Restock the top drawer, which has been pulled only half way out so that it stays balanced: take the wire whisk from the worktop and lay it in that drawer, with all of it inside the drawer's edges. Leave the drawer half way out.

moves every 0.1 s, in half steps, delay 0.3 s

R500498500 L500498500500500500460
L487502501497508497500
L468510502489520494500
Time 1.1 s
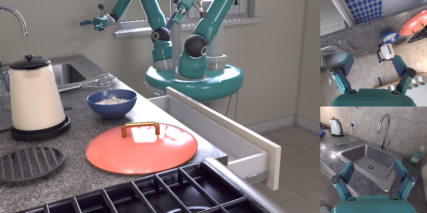C519 R392550764447507415416480551096e470496793 L507537609446573458529468410096e583501689

L456516503484530492500
L451516503483532490500
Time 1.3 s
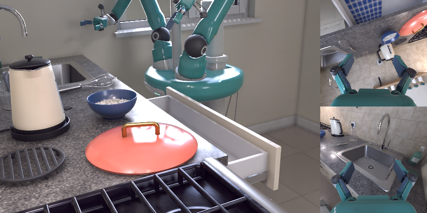C519 R392550764447507415416480551096e470496793 L507537609446573458528468409096e583501689

L451514503483530490500
L453514502484530492500
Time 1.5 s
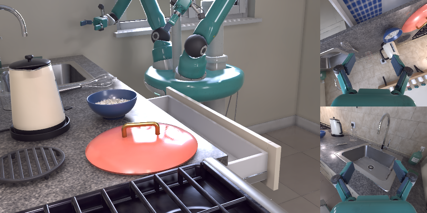C519 R392550764447507415416480551096e470496793 L503539609445572459519463409084e585501686

L454516504484532492500
L454516504484532492500
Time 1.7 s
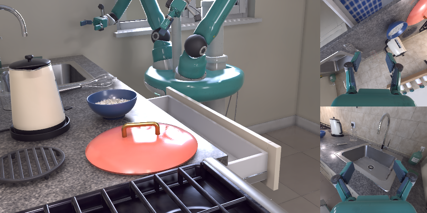C519 R392550764447507415416480551096e470496793 L498541610443572461506456410057e585501681

L453516502483532490500
L453514502483530490500
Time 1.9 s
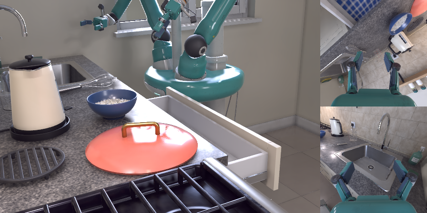C519 R392550764447507415416480551096e470496793 L493542610441572463494451413056e584500676

L454514504484530492500
L454516504485532491500
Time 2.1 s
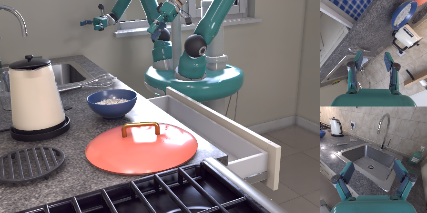C519 R392550764447507415416480551096e470496793 L487545610439572466482446418056e582498672

L454516504485532491500
L453514502484530492500
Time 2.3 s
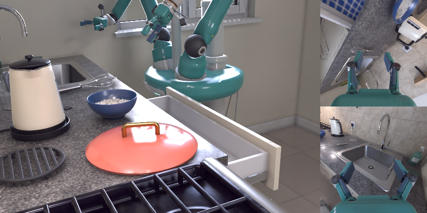C519 R392550764447507415416480551096e470496793 L483546610439572468473443423056e579496668

L454516504484530492500
L454516504483530490500
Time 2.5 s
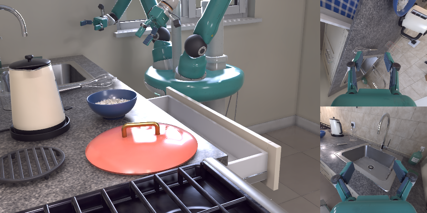C519 R392550764447507415416480551096e470496793 L477548611437573472459439432056e576495664

L454516504483530490500
L453514502484532492500
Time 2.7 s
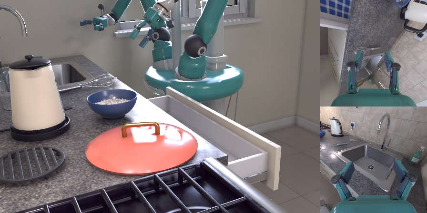C519 R392550764447507415416480551096e470496793 L472550611437573475450436441056e572493660

L453516502484532492500
L454516504484530492500
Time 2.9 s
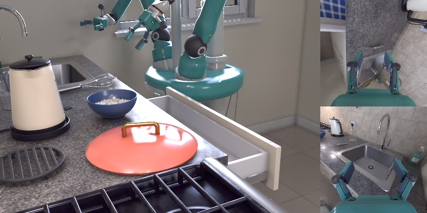C519 R392550764447507415416480551096e470496793 L467552611437574477441435452056e568492656

L454516504484530492500
L456514503483532490500
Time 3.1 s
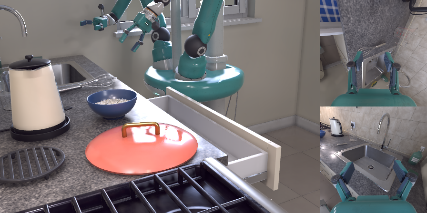C519 R392550764447507415416480551096e470496793 L462554612437575480434435463056e563491652

L456516503485532489500
L455516502484530492500
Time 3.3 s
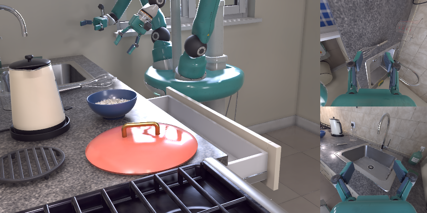C519 R392550764447507415416480551096e470496793 L456556612438576482428435475056e558490649

L453514502484530492500
L454514504484530492500
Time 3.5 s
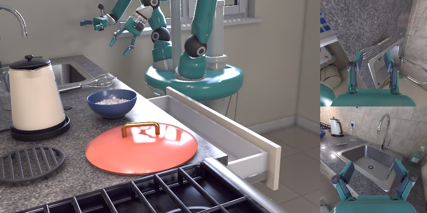C519 R392550764447507415416480551096e470496793 L452558612439578485423437489056e552490645

L456516503484530492500
L456516503483532490500
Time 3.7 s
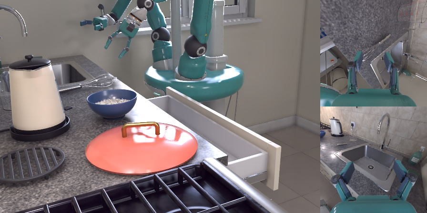C519 R392550764447507415416480551096e470496793 L446560613440579487420439502056e547490643

L456516503483532490500
L455516502484530492500
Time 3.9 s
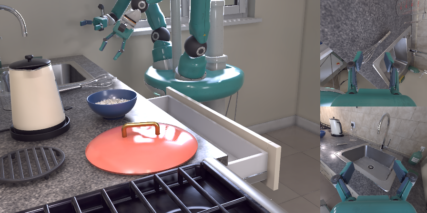C519 R392550764447507415416480551096e470496793 L441562613441580489419443515056e541490640

L455518502485530491500
L456518503485530491500
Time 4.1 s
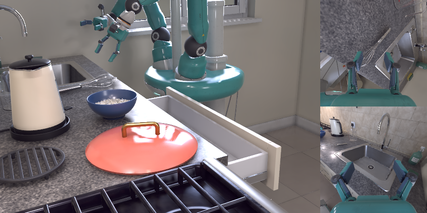C519 R392550764447507415416480551096e470496793 L436564613444582491420448528056e535491638

L456518503484530492500
L458518503484530492500
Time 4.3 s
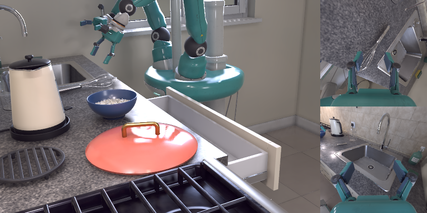C519 R392550764447507415416480551096e470496793 L431566613445583492422453540056e530492636

L457520501483532490500
L457522501483532490500
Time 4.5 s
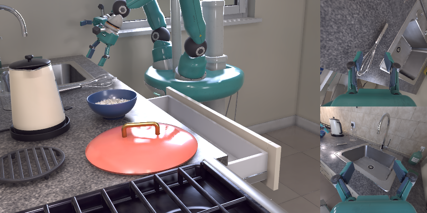C519 R392550764447507415416480551096e470496793 L426569614448585494425458552056e523493635

L460524502484530492500
L461524501484530492500
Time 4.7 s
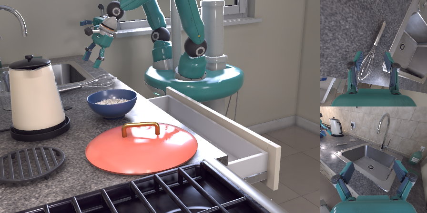C519 R392550764447507415416480551096e470496793 L422571614450586494431464563056e518495633

L465528500484530492500
L469534498484530492500
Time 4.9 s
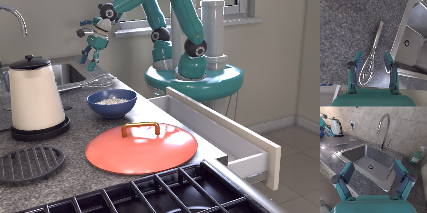C519 R392550764447507415416480551096e470496793 L418573614452588495436470571056e512498633

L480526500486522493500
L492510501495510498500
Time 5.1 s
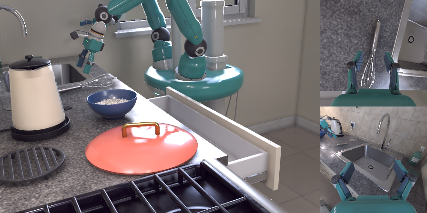C519 R392550764447507415416480551096e470496793 L412577614455589494446478581056e506500632

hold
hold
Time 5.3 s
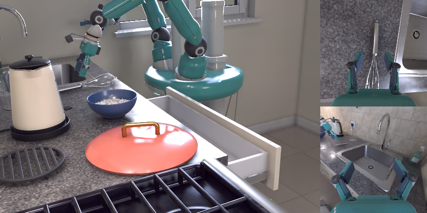C519 R392550764447507415416480551096e470496793 L410580614457590494453483587056e501503632

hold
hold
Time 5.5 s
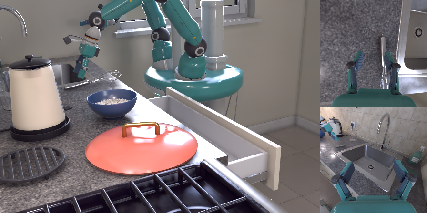C519 R391550764447507415416480551096e470496793 L409582614458591494457486589056e499504632

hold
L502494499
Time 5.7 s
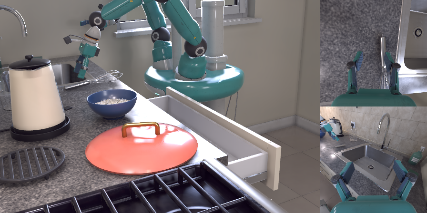C519 R392550764447507415416480551096e470496793 L409582614458590494457486589056e499504631

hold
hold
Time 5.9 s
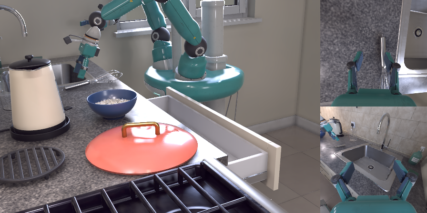C519 R392550764447507415416480551096e470496793 L409582614458590494456486589056e499504631

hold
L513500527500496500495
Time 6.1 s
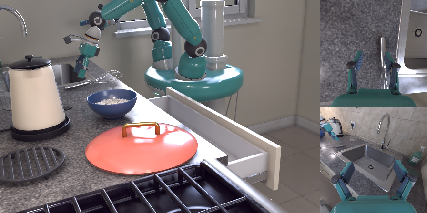C519 R392550764447507415416480551096e470496793 L409581614458590494456486589056e499504631

L525504555500490500500
L525516570500488500500
L517530567500490500500
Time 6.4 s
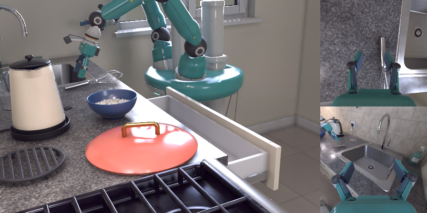C519 R392550764447507415416480551096e470496793 L409581614458590494456486589056e500504631

L499546539
L482554510500498500500
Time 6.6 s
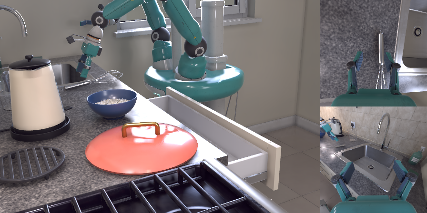C519 R392550763447507415416480551096e470496793 L411582619458590492453486587055e502501634

L481546497
L488530497
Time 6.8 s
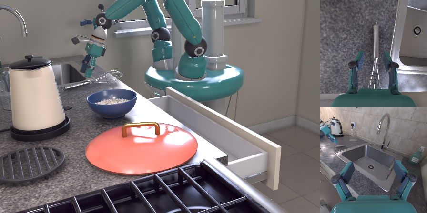C519 R392550764447507415416480551096e470496793 L413585627458590490450486585051e502500636

L495514498
hold
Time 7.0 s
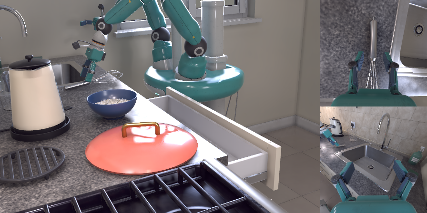C519 R392550764447507415416480551096e470496793 L411591628458590490449486585051e498502636

L500498500
hold
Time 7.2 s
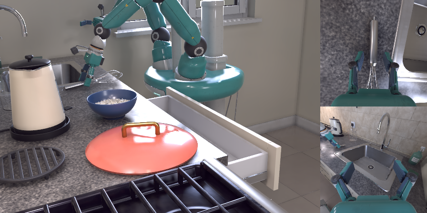C519 R391550763447507415416480551096e470496793 L410595628459590490449486585051e495504635

L500496500500500500460
L500496500500500500460
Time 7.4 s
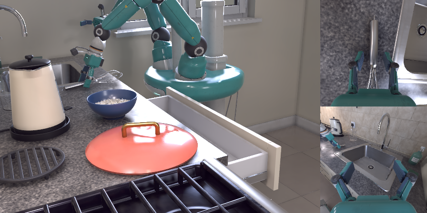C519 R392550764447507415416480551096e470496793 L410596628458590490449486585051e495505635

L501498502500500500460
L503498501500500500460
L503498501500500500462
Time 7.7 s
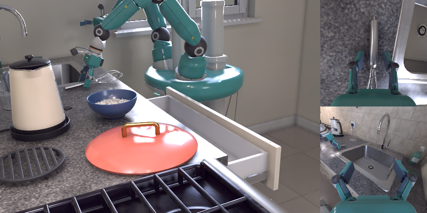C519 R392550764447507415416480551096e470496793 L409596628458590490449486585051e495505635

hold
hold
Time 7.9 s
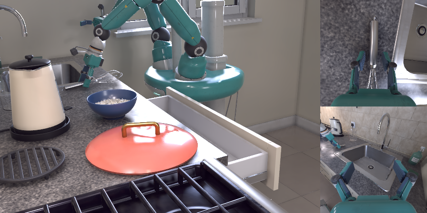C519 R392550764447507415416480551096e470496793 L409596628458590490449486585038e495505635

hold
L500492500
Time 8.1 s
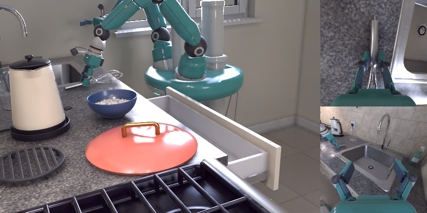C519 R392550764447507415416480551096e470496793 L410596628458590490449486585020e495505635

L504472500
L512448502
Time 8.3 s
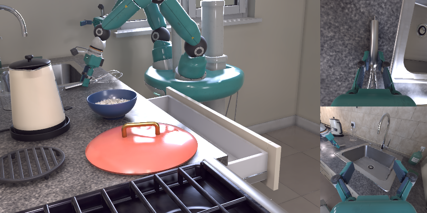C519 R392550764447507415416480551096e470496793 L410596628458590490449486585020e495505635

L518430506
L518426506
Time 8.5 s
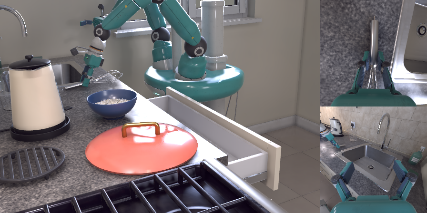C519 R392550764447507415416480551096e470496793 L410596628459590490449486585019e495505635

L510452502
L503482501
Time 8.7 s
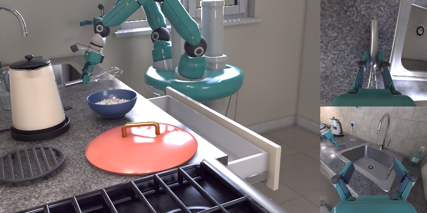C519 R391550763447507415416480551096e470496793 L411591628458590490449486585019e498502636

hold
hold
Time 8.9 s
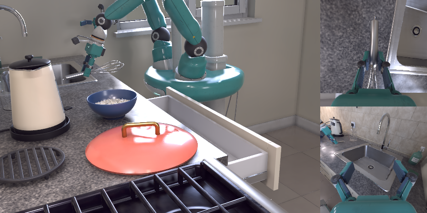C519 R392550764447507415416480551096e470496793 L413583628458590490449486585019e502499637

L529494481500494500500
L558490463500486500500
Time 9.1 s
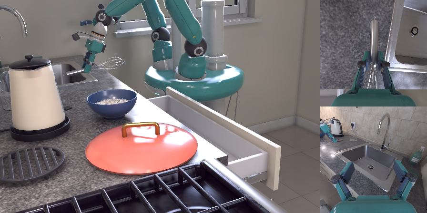C519 R392550764447507415416480551096e470496793 L413581628458590490449486585019e503499637

L579484450500480500500
L588484446499478498500
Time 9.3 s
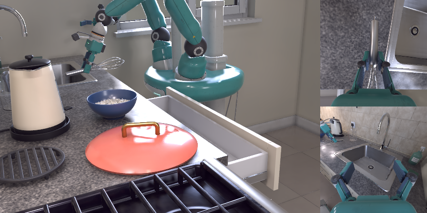C519 R392550764447507415416480551096e470496793 L413581628459590490449486585019e503499637

L593484442499478498500
L594484439499476498500
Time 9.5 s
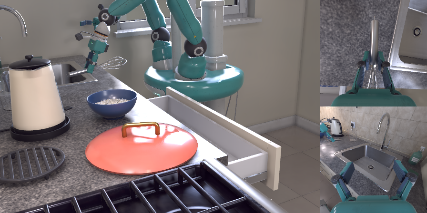C519 R391550764447507415416480551096e470496793 L419580624459590488445486582019e508497636

L594484439500476500500
L594484441500476500500
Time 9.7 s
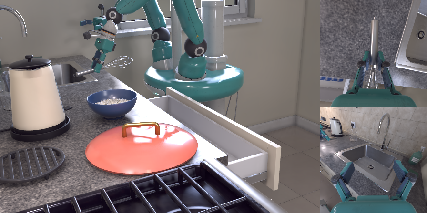C519 R392550764447507415416480550096e470496793 L428579618460590485438486578019e516495635

L594484439499476498500
L593484437501476497500
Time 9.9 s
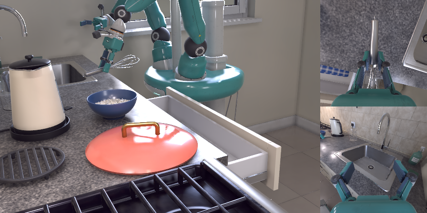C519 R392550764447507415416480550096e470496793 L438577612461590481432486572019e524493635

L592486435501476497500
L592486435499476498500
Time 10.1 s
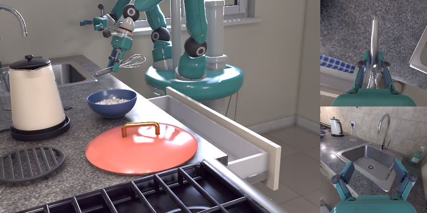C519 R392550764447507415416480550096e470496793 L448576605463590478426485566019e532492636

L589488434497476499500
L589488432500476500500
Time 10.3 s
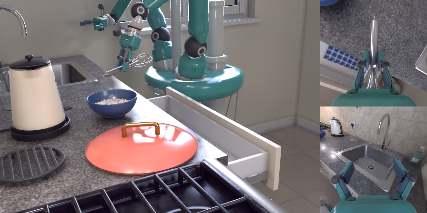C519 R392550764447507415416480550096e470496793 L458574598465590475420486559019e539491638

L587490429500476500500
L586490427499476498500
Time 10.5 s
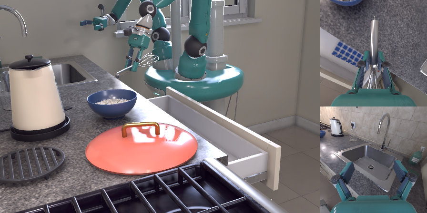C519 R392550764447507415416480550096e470496793 L468573591468591472415486551019e544490640

L586492427499478498500
L584494426499478498500
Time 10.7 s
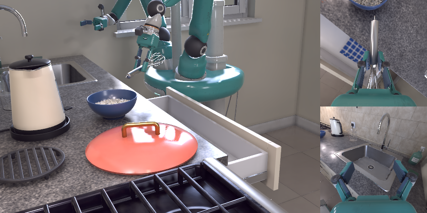C519 R392550764447507415416480550096e470496793 L478572584470590470411485544019e547490642

L582496422499476498500
L581496420499476498500
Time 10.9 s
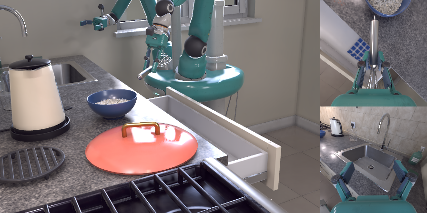C519 R392550764447507415416480550096e470496793 L485572578472590468409485538019e549490643

L581498418499476498500
L579500419500476500500
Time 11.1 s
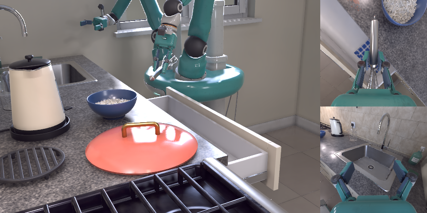C519 R392550764447507415416480550096e470496793 L497571568476591465405486528019e549490643

L576504418498476501500
L575510416497476499500
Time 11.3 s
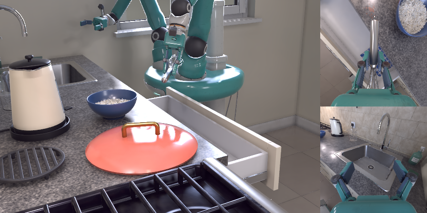C519 R392550764447507415416480550096e470496793 L506571560480591463403486519019e548491641

L573520415499476498500
L567532417499476498500
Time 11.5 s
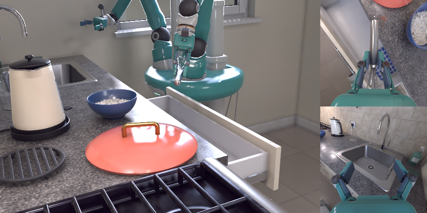C519 R392550764447507415416480550096e470496793 L514571551483591462402486511019e547492637

L559552423497476499500
L546570433498476501500
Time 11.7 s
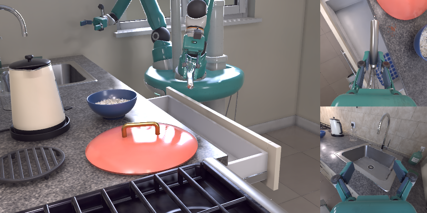C519 R392550764447507415416480550096e470496793 L523572542486591460401486502019e546494631

L526588448500476500500
L507600465499476498500
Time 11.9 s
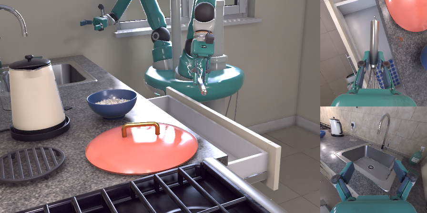C519 R392550764447507415416480550096e470496793 L530576534490591459401486493019e546498624

L491608480497478499500
L483610490498478501500
